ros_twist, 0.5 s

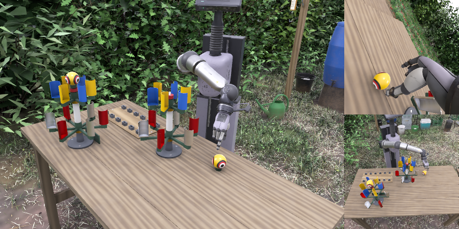R 572 203 129, -1 -1 -100, 100 -1 -1, 48, tips 12 -2 104, 12 81 105, 5 37 62, -8 34 55. Base. Camera 1550 430 686, -83 -38 -41, -42 91 2

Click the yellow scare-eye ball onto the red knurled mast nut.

twist: {linear: {x: 0.000, y: 0.001, z: -0.025}, angular: {x: 0.00, y: 0.00, z: 0.00}}
gripper: {position: 0.048}
thumb: {thumb_x: 0.000, thumb_y: 0.000, thumb_z: 0.000}
index: {index_x: 0.000, index_y: 0.000, index_z: 0.000}
middle: {middle_x: 0.000, middle_y: 0.000, middle_z: 0.000}
ring: {ring_x: 0.000, ring_y: 0.000, ring_z: 0.000}
cmd_vel: {linear: {x: 0.000, y: 0.000}, angular: {z: 0.000}}
